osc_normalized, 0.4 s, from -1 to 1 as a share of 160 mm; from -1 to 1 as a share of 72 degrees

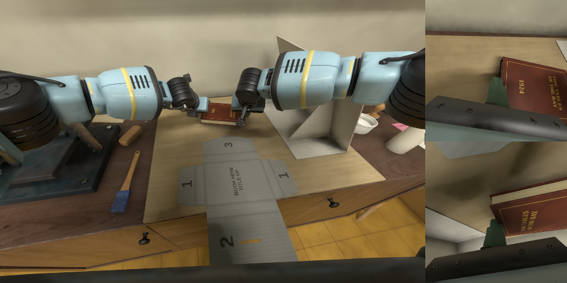R 688 -163 48, 50 -20 -84, 24 97 -9, 0. L 722 29 45, 63 -23 -74, -25 -96 9, 0. Base. Head -2 48. Camera 209 -3 413, 67 -2 -74, -4 -100 0

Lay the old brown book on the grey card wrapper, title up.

[-0.586, 0.011, 0.004, 0.022, -0.008, -0.152, 1.00, -0.355, -0.046, 0.005, -0.002, 0.000, -0.172, 0.99, 0.000, 0.000, 0.000, 0.000, 0.000]
